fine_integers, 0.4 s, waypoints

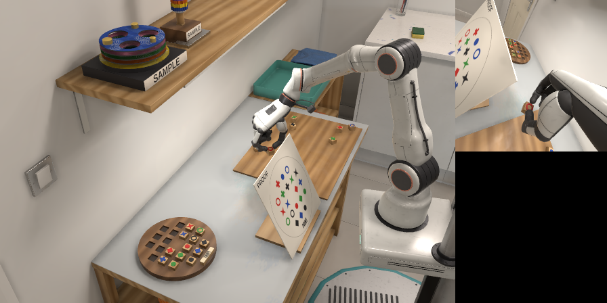R 535 -219 930, -3 0 -100, 84 53 -2, 8, tips 24 43 155, 25 84 157, 9 62 97, -14 58 87, -31 57 78. Base. Camera 368 1173 1971, 18 -78 -60, -98 -22 -2
53483,-21927,93010,-15044,-27325,212,838,2424,4323,15536,2518,8408,15744,921,6173,9685,-1392,5777,8669,-3079,5698,7823,0,0,0

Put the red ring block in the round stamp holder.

61730,-13932,95049,-18630,-24518,14,0,2449,4720,15403,2538,8041,15588,914,6175,9676,-1402,5797,8642,-3037,5696,7819,-3,10,0
